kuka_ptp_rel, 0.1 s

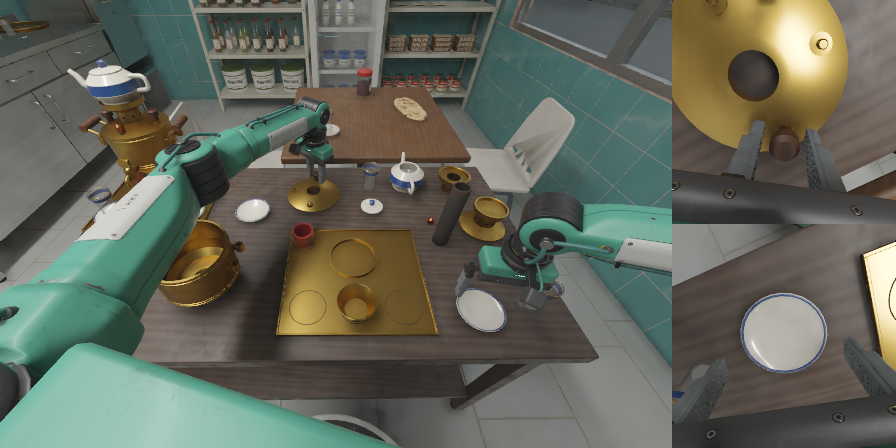R joints 104 49 -114 122 -90 74 -113, 478 -208 787, 1 0 -100, -8 100 0, 110. L joints 82 21 -84 40 82 -86 -8, 807 271 754, 0 1 -100, 46 89 1, 37. Torso joints 483. Base. Head 15 46. Camera 133 21 1275, 67 18 -72, 26 -96 0

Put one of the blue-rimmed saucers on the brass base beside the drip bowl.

R: PTP_REL {A1 -0.38, A2 -0.10, A3 -0.16, A4 0.01, A5 -0.46, A6 -0.27, A7 0.21}
L: PTP_REL {A1 0.15, A2 0.12, A3 0.07, A4 0.29, A5 -0.01, A6 -0.22, A7 0.16}
